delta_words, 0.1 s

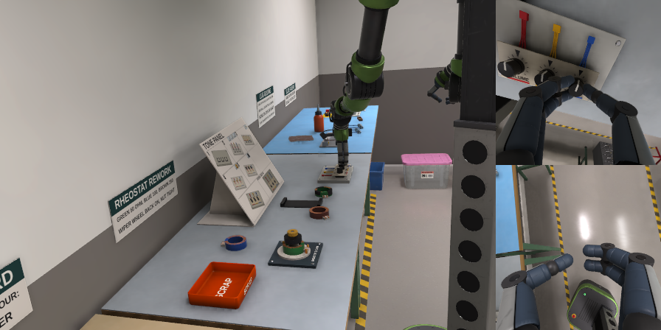R 793 342 1894, 12 87 49, 94 7 -34, 13, tips 0 -16 130, 12 14 131, -12 14 130. L 340 526 1774, 0 100 -6, 9 6 99, 9, tips 0 13 144, 12 -14 146, -12 -13 146. Base. Camera 572, -2 28 96, 100 9 0

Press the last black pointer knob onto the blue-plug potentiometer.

R right 0t500500500i500500500m500500500 L down 2 near 2 tipaway 0 close 9t500495498i500504499m500504499 B500500500
